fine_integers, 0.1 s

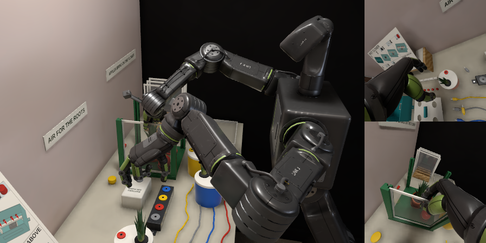R 574 -149 241, 33 -18 -93, -9 -98 16, 1, tips 15 37 124, 24 53 126, 6 54 126, -10 43 56, -22 42 51. L 435 307 328, -1 0 -100, -94 -34 1, 73, tips 15 -3 124, 24 -91 125, 6 -91 125, -10 -40 66, -22 -40 59. Base. Camera 222 964 835, 16 -88 -44, -98 -19 2
57391,-14859,24053,29219,-853,5113,81,1478,3729,12419,2361,5266,12579,607,5354,12576,-988,4275,5564,-2198,4184,5096,43536,30681,32811,25666,-18027,-217,7257,1514,-307,12418,2368,-9060,12532,614,-9067,12533,-997,-4021,6626,-2168,-3958,5912,0,0,0

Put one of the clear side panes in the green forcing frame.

57434,-14840,23992,29216,-843,5109,1121,1481,2932,12364,2362,6261,12523,564,6302,12519,-992,4184,5745,-2131,4087,5204,43560,30684,32804,25674,-18032,-222,7286,1520,-315,12420,2365,-9073,12530,610,-9084,12535,-1004,-4025,6561,-2162,-3966,5888,6,2,1
